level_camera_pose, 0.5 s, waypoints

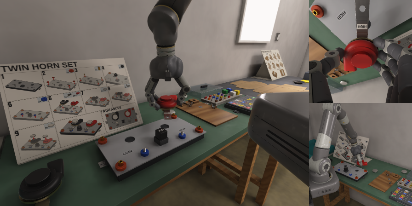R 48 206 569, 6 98 21, -100 5 7, 73, tips 0 -48 175, 30 35 177, 0 49 178, -30 41 178. Camera 327, 0 36 93, 100 0 0
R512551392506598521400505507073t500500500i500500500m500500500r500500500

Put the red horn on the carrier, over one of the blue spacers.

R512556384492598520417505445059t500525495i500492498m500479497r500485497
